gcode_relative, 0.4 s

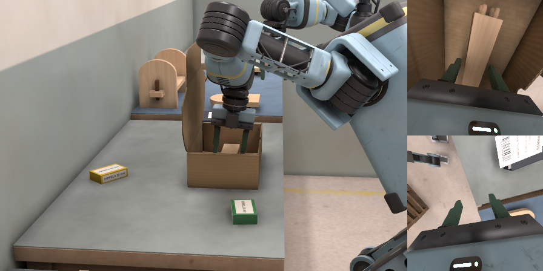R 466 -147 188, 0 -1 -100, 93 37 0, 61. L 408 234 49, 10 5 -99, -90 -42 -11, 61. Base. Camera -387 1591 548, 52 -81 -28, -84 -54 -1

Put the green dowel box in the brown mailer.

T2 G91 G1 X-6.2 Y7.4 Z73.8 A-1.3 B0.5 C0.0 S61.2
